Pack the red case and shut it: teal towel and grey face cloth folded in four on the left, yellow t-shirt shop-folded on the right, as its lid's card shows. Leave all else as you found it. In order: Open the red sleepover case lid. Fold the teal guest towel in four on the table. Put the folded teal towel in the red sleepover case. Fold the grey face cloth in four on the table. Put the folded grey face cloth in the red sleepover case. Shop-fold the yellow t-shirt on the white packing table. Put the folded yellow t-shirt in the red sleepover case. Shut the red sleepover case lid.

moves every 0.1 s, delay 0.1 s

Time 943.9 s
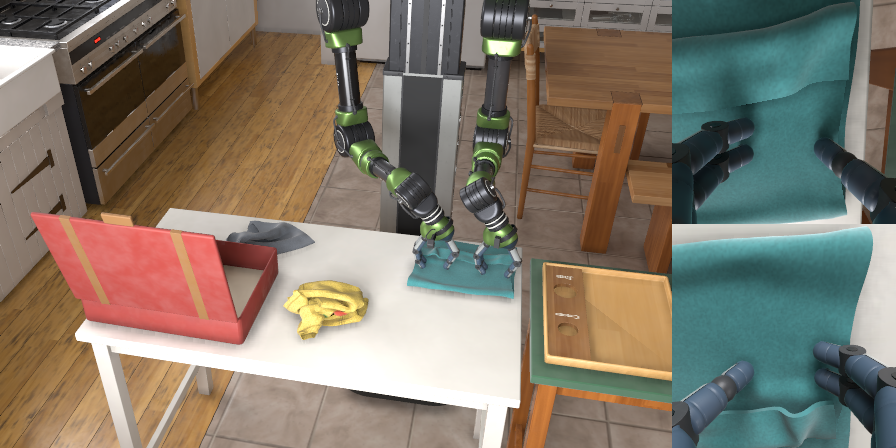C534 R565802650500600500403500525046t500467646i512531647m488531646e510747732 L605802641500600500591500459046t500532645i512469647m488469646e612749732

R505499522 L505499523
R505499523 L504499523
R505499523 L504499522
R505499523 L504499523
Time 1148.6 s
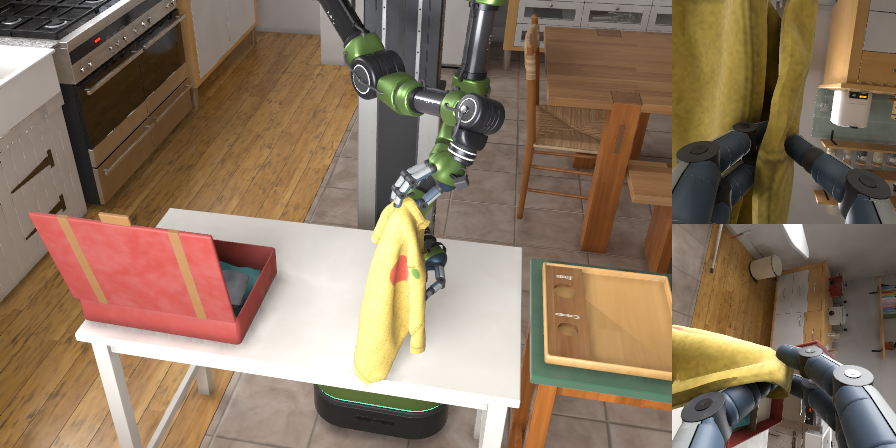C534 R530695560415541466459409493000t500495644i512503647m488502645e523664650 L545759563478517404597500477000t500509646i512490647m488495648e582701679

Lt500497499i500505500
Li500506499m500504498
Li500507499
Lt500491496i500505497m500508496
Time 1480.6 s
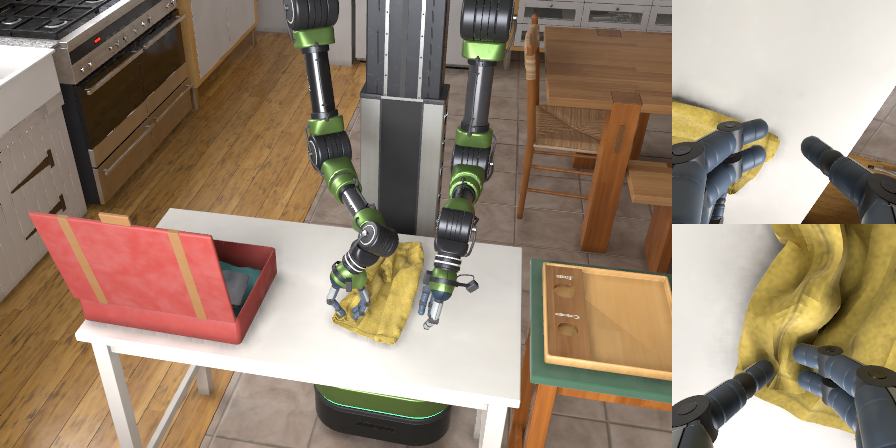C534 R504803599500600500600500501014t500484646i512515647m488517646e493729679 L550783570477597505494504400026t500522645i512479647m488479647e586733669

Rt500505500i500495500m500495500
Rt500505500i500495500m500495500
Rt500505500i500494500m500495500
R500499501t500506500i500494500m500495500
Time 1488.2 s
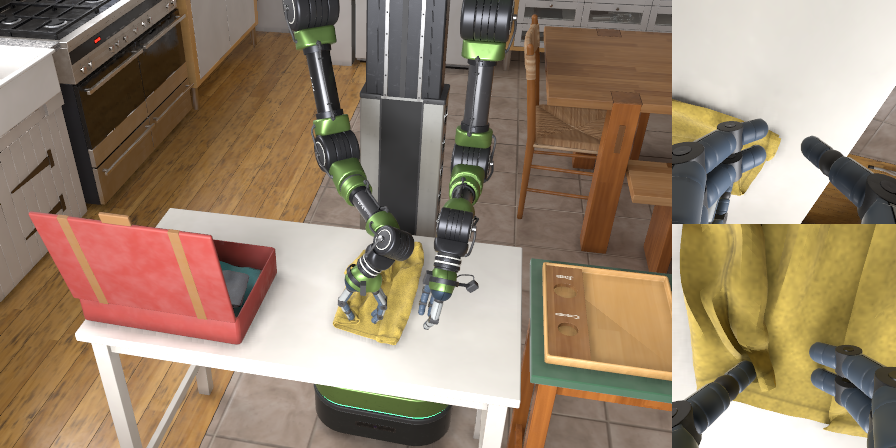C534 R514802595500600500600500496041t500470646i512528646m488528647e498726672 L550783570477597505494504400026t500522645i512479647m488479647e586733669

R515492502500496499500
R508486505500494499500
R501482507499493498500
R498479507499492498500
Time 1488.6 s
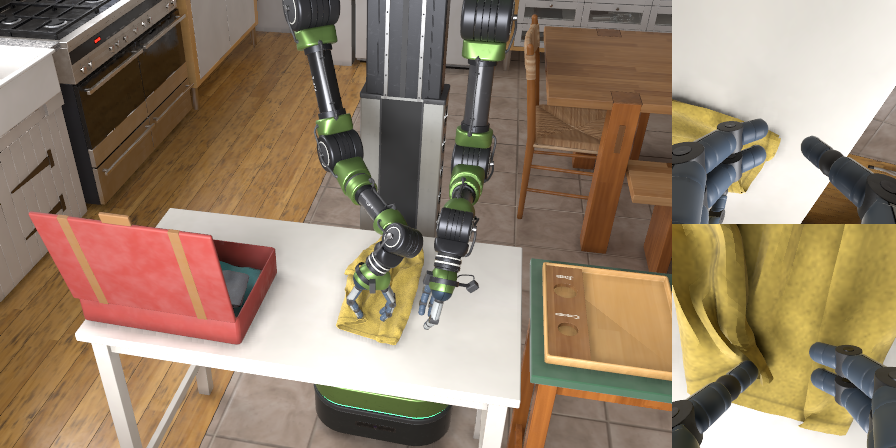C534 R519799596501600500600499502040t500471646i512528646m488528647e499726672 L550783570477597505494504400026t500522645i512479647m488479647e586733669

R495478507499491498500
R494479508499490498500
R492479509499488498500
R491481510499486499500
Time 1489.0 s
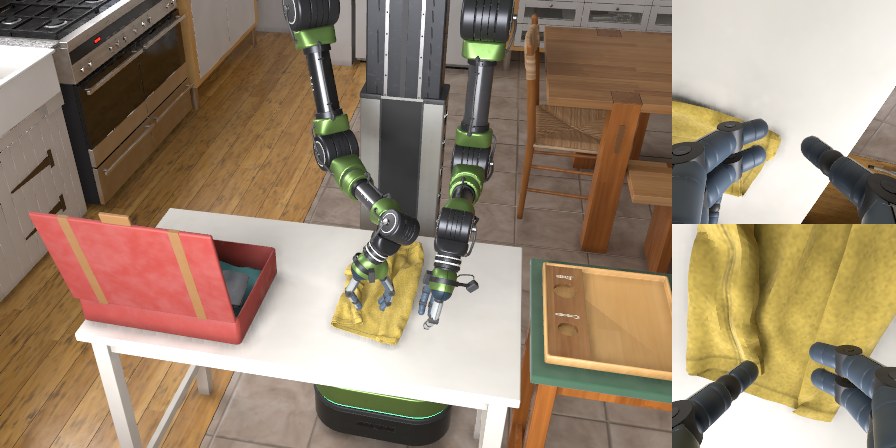C534 R517793598503600499599497512040t500471646i512528646m488528647e496728678 L550783570477597505494504400026t500522645i512479647m488479647e586733669

R489482511499483499500
R488483512499481499500
R487485513499479499500
R486486513499478500500
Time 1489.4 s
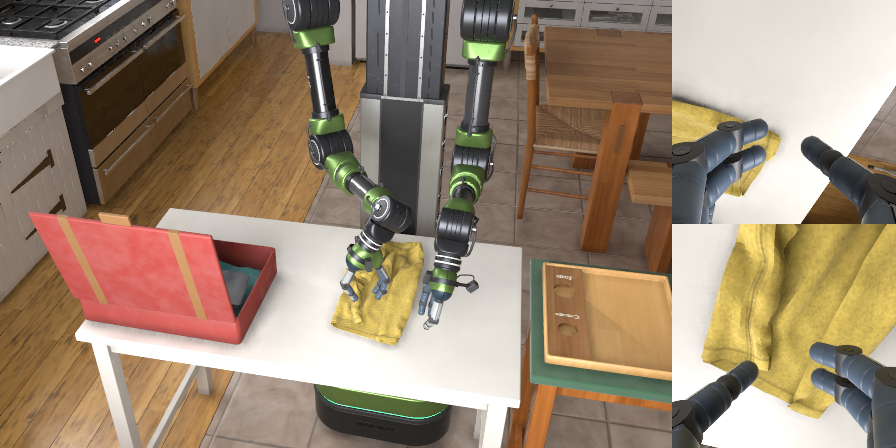C534 R514788601504600499595496530040t500471646i512528646m488528647e492731685 L550783570477597505494504400026t500522645i512479647m488479647e586733669

R485488512499478500500
R485490512499477500500
R485492511499477500500
R485493511498478500500
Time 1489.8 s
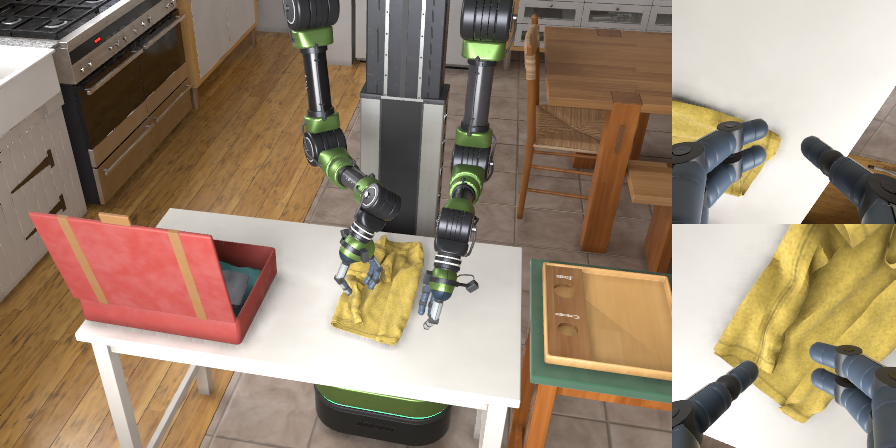C534 R510785604505600500585496552040t500471646i512528646m488528647e488733693 L550783570477597505494504400026t500522645i512479647m488479647e586733669

R486494510498480500500
R488495509498482500500
R491497508499486500500
R493498506499489500500
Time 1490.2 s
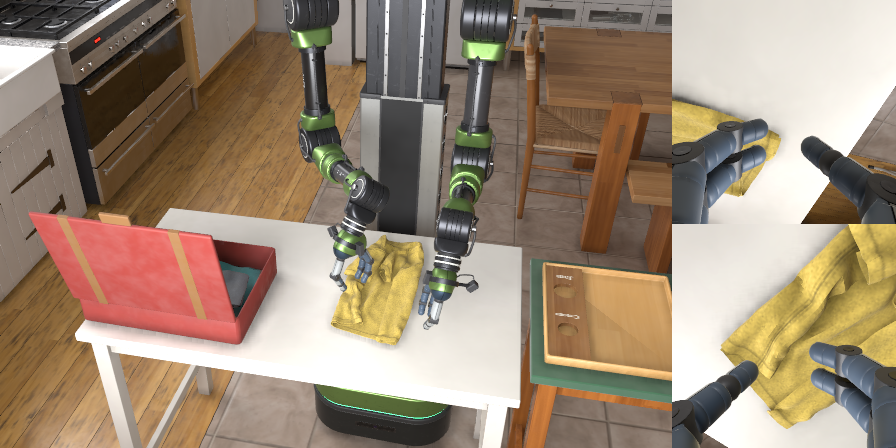C534 R506783607505600499575497566040t500471646i512528646m488528647e486733698 L550783570477597505494504400026t500522645i512479647m488479647e586733669

R495498504
hold
hold
hold
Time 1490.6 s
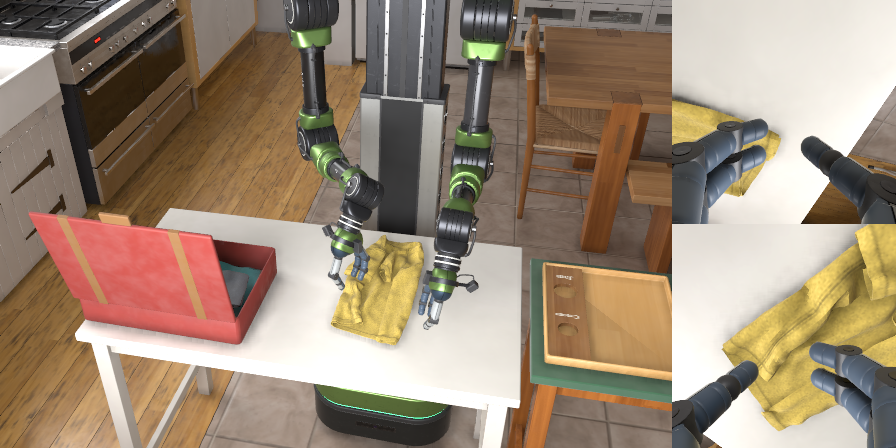C534 R505783608505600499570497572040t500471646i512528646m488528647e484734702 L550783570477597505494504400026t500522645i512479647m488479647e586733669

hold
R500500503500502500500t500503499i500499500m500498499
R501500505501504501500t500508498i500495499m500494499
R501501509501508501500t500503500i500498500m500497500
R502501512501512501500t500507498i500495499m500494499
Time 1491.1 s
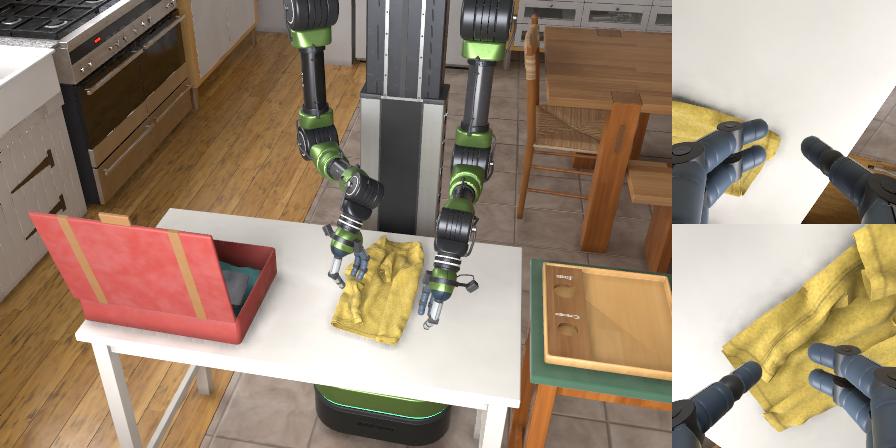C534 R505783608505600499571497570033t500476645i512526646m488525646e484734702 L550783570477597505494504400026t500522645i512479647m488479647e586733669

R502503515501516501500t500497501i500501501m500501501
R502504518501518501500t500496501
R503506519501520501500
R503507520501521502500m500502500
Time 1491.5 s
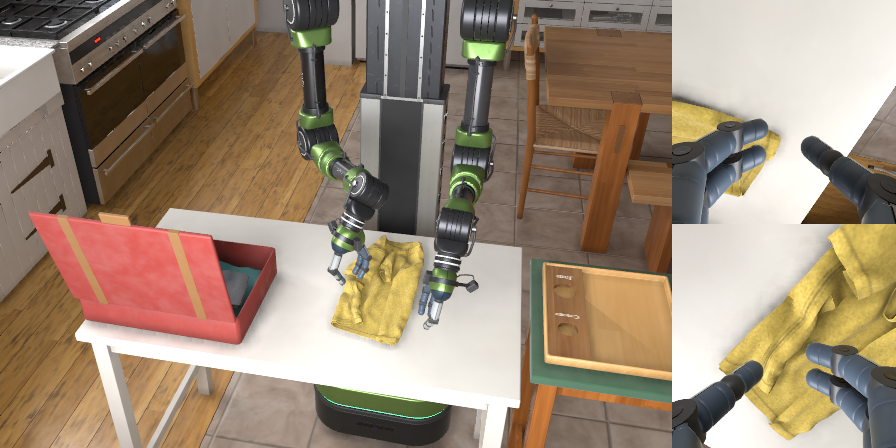C534 R506784613504600499583497556035t500474645i512526647m488525647e484734703 L550783570477597505494504400026t500522645i512479647m488479647e586733669

R504509520501522502500
R504510520501522502500
R504511519501522501500
R504511519501521501500
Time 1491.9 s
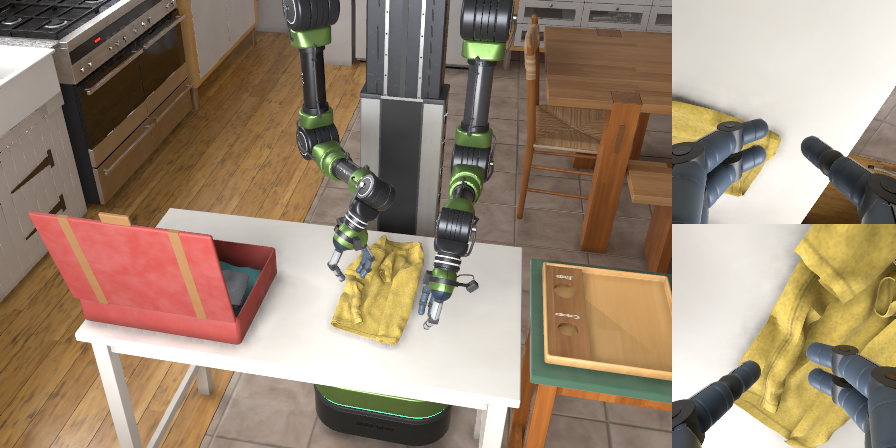C534 R507787618502600499592499538036t500473646i512526647m488526647e484734703 L550783570477597505494504400026t500522645i512479647m488479647e586733669

R504512519501521501500
R505513519501521501500
R505516518501521501500
R505519517501520501500
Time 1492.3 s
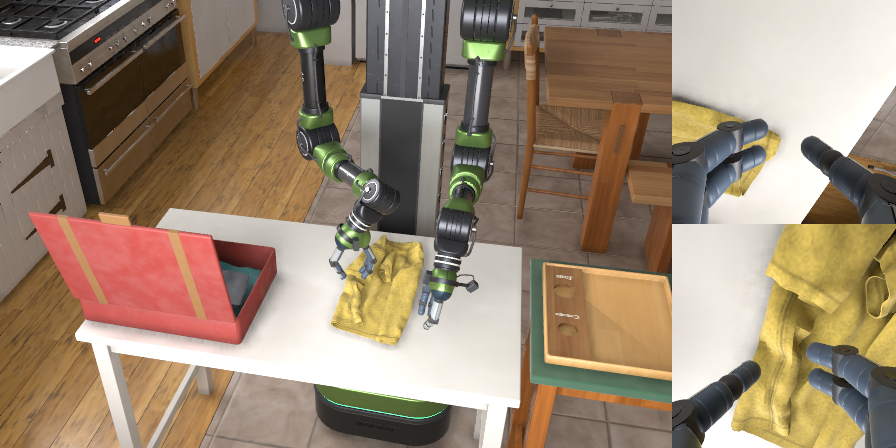C534 R508791625501600500599499514036t500473646i512526647m488526647e485734703 L550783570477597505494504400026t500522645i512479647m488479647e586733669

R503522513500516501500
R503523510500512500500
R502523507500507500500
R501521505500504500500
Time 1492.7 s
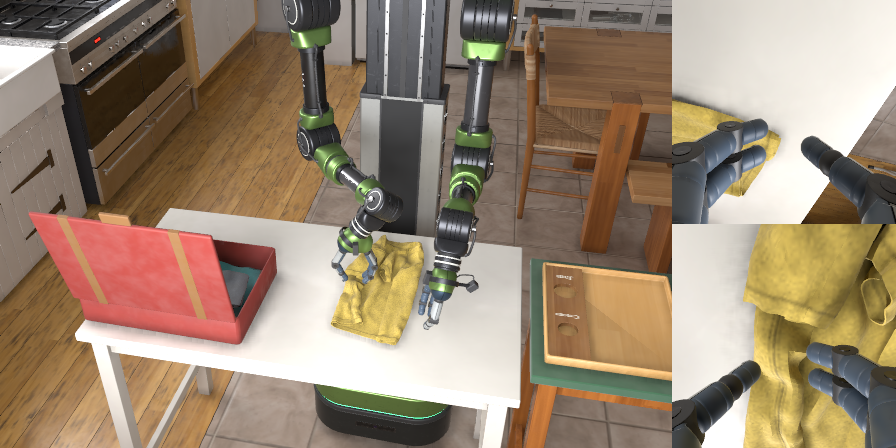C534 R509797628500600500600500500036t500473646i512526647m488526647e485734703 L550783570477597505494504400026t500522645i512479647m488479647e586733669

R500517503500502500500
R500513502
hold
hold
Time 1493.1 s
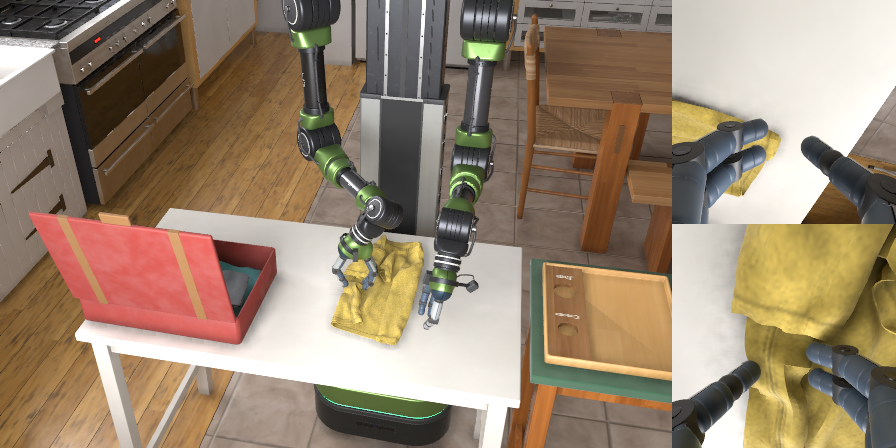C534 R509803628500600500600500497036t500473646i512526647m488526647e485734702 L550783570477597505494504400026t500522645i512479647m488479647e586733669

hold
hold
R502501501t500505500i500495500m500495500
R504501501t500512500i500488500m500488500
R506501500t500512496i500490497m500490497
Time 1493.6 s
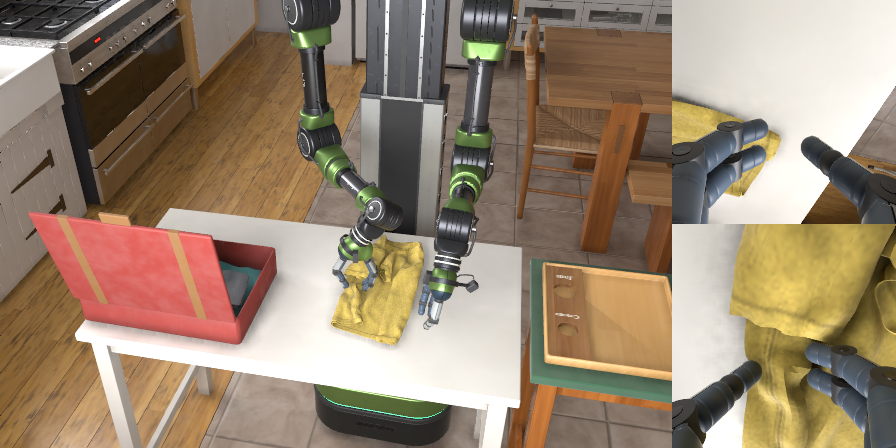C534 R510803628500600500600500497027t500478646i512522647m488522647e485734702 L550783570477597505494504400026t500522645i512479647m488479647e586733669

R506500500t500523490i500481493m500481493
R505500500t500529484i500476489m500476489
R505499501t500522488i500481492m500481492
R505499501t500518491
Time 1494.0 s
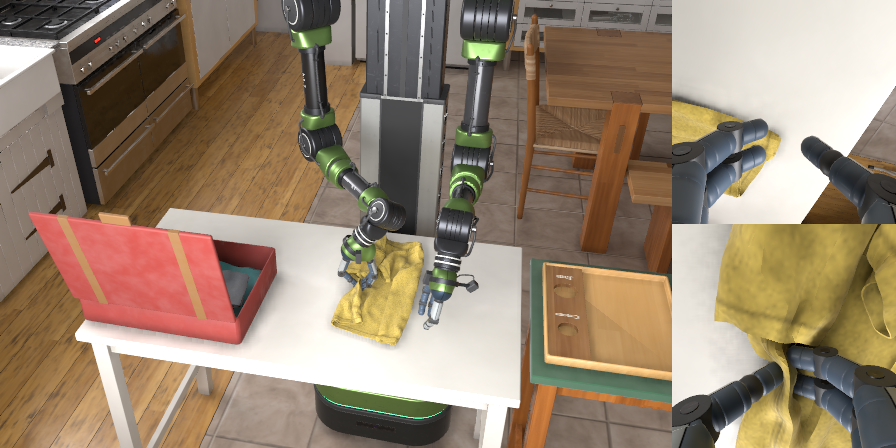C534 R511804628500600500600500497000t500492640i512510643m488509643e486734701 L550783570477597505494504400026t500522645i512479647m488479647e586733669

Ri500484494m500485494
Ri500485494
Rt500517492i500485494m500486495
R501500501t500515493i500487495m500488495
Rt500513494i500488496m500489496
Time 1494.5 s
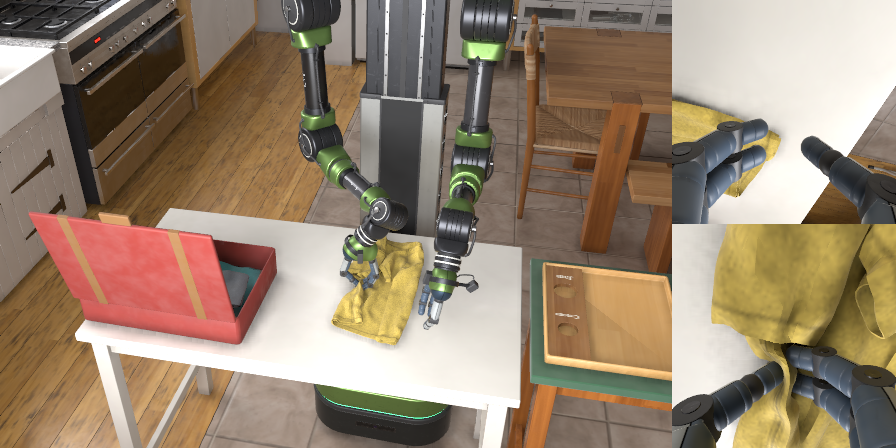C534 R512803628500600500600500497000t500492641i512510644m488509644e486734701 L550783570477597505494504400026t500522645i512479647m488479647e586733669

Rt500510496i500490497m500491497
Rt500508497i500492497m500493498
Rt500506498i500494498m500495498
Rt500503499i500496499m500497499
Rt500501500i500498500m500499500
Rt500500501i500499500m500500501
Rt500499501i500501500m500501500
R502500500t500496501i500504500m500504500
R504500500t500489502i500511501m500510501
R505499500t500485502i500514501m500514501
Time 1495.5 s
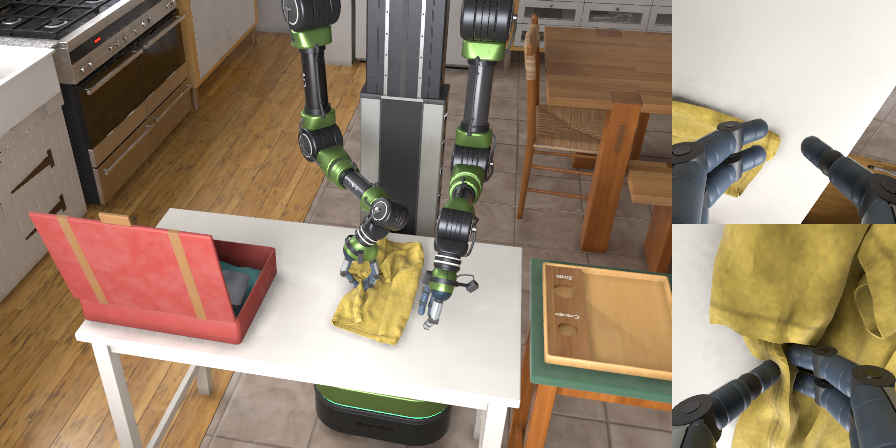C534 R513804628500600500600500497011t500486644i512514646m488514646e486733700 L550783570477597505494504400026t500522645i512479647m488479647e586733669

R506498500t500487501i500512501m500512501
R506498500
R505498500
R504498500
